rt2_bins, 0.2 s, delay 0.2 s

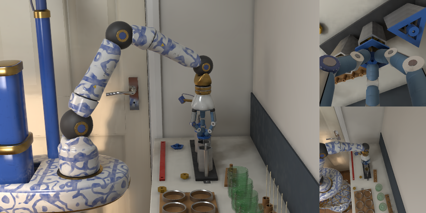R 505 150 136, 0 0 -100, 88 48 0, 9, tips 0 -12 146, 10 5 147, -12 7 147. Base. Camera 361 -1640 720, -1 97 -26, 100 0 -3

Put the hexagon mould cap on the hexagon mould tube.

0 128 128 124 128 127 129 255 128 128 128 128 128 128 128 128 128 128 128 128
